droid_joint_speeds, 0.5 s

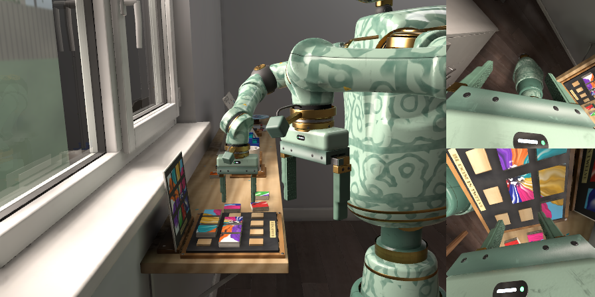R joints 85 29 -107 104 -131 84 -34, 415 -106 78, 2 0 -100, 100 0 2, 70. L joints 102 107 -96 135 -127 112 -153, 259 437 239, 0 0 -100, 57 -82 0, 110. Torso joints 369. Base. Camera 329 1181 480, 9 -98 -20, -100 -9 -4

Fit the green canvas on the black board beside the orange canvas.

[0.08, 0.83, -0.17, 0.42, -0.06, -0.17, -0.34, 0.36, 0.00, 0.00, 0.00, 0.00, 0.00, 0.00, 0.00, 0.00, 0.000, 0.000, 0.000, 0.000]
